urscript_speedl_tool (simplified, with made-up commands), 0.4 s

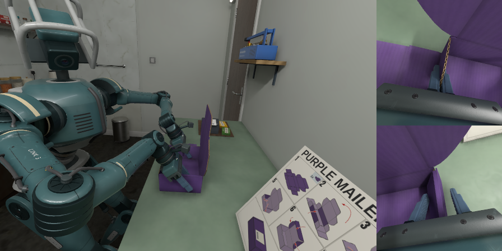R 22 427 522, 61 79 2, 0 2 -100, 50. L 26 446 749, 53 85 -1, -2 0 -100, 2. Base. Camera 469, 2 36 93, 100 -5 0

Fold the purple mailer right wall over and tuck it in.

right: speedl(in_tool([0.001, 0.001, -0.001, 0.00, 0.01, -0.01]), a=5)
right: rq_move(255)
left: speedl(in_tool([0.000, 0.000, 0.000, 0.00, 0.00, 0.00]), a=5)
left: rq_move(252)
set_base([0.000, 0.000, 0.000])
